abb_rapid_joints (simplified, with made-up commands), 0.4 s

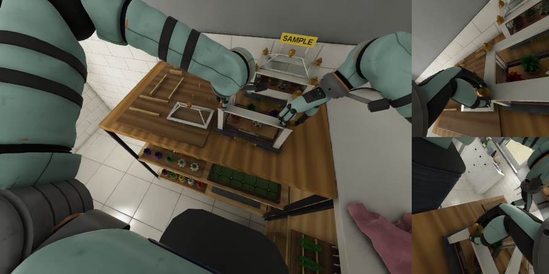R joints 74 49 -45 91 142 -105 -24, 487 -101 150, 1 0 -100, -39 92 0, 20, tips 13 22 105, 17 56 106, 4 53 106. L joints 120 51 -104 114 103 -97 151, 510 116 149, -1 -1 -100, -86 -52 1, 19, tips 11 -23 105, 21 -55 105, 5 -55 105. Torso joints 206. Base. Head 20 47. Camera 156 26 494, 50 24 -83, 34 -94 -6
T_ROB_R: MoveAbsJ [74.0,48.7,-44.6,91.3,142.1,-104.6,-24.2], v10, fine, tool0;
T_ROB_R: g_MoveTo 19.7;
T_ROB_R: Set_thumb [12.8,22.3,104.8];
T_ROB_R: Set_index [17.3,55.7,105.7];
T_ROB_R: Set_middle [3.6,53.4,105.6];
T_ROB_L: MoveAbsJ [119.8,50.9,-103.7,114.4,102.7,-97.1,150.9], v10, fine, tool0;
T_ROB_L: g_MoveTo 19.4;
T_ROB_L: Set_thumb [11.3,-23.0,105.0];
T_ROB_L: Set_index [20.7,-54.6,105.4];
T_ROB_L: Set_middle [5.2,-55.3,105.4];
Set_torso [205.9];
Set_base [0.0,0.0,0.0];
Set_head [20.1,47.0];

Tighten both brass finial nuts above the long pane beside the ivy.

T_ROB_R: MoveAbsJ [74.3,48.5,-44.9,90.9,142.5,-105.1,-24.2], v10, fine, tool0;
T_ROB_R: g_MoveTo 3.1;
T_ROB_R: Set_thumb [13.1,33.8,101.7];
T_ROB_R: Set_index [17.4,49.5,103.6];
T_ROB_R: Set_middle [3.5,51.7,104.3];
T_ROB_L: MoveAbsJ [120.3,50.3,-104.3,114.3,103.0,-97.8,152.4], v10, fine, tool0;
T_ROB_L: g_MoveTo 3.6;
T_ROB_L: Set_thumb [14.2,-33.3,102.0];
T_ROB_L: Set_index [19.1,-52.0,104.4];
T_ROB_L: Set_middle [5.2,-53.3,104.5];
Set_head [20.0,47.0];
